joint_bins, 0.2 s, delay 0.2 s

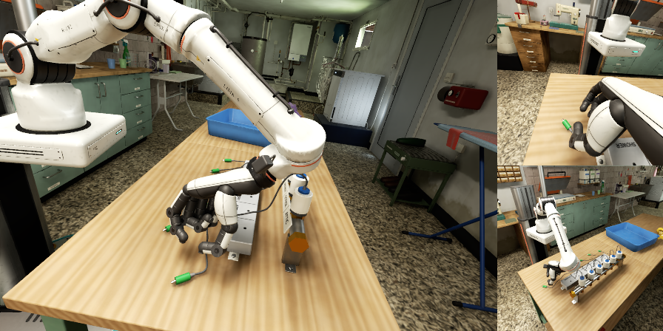R joints 26 61 63 -56 119 159, 497 -345 60, -23 -36 -90, -84 55 0, 15, tips 24 41 155, 24 93 156, 9 61 105, -14 57 94, -30 56 85. Torso joints 501. Base. Camera 538 -714 421, 12 90 -42, 99 -7 12

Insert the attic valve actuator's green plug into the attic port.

136 139 110 133 141 130 28 128 128 128 128 128 128 128 128 128 128 128 128 128 128 128 128 128 128 128
